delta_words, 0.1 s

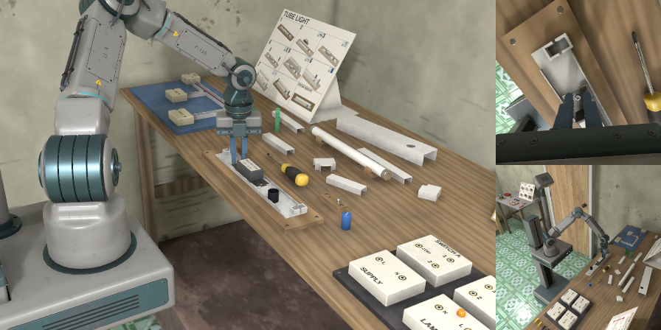R -19 642 1345, 0 100 0, 100 0 7, 14. Base. Camera 1528, 0 44 90, 100 -1 0

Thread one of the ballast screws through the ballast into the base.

R up 2 ccw 26 B500500500
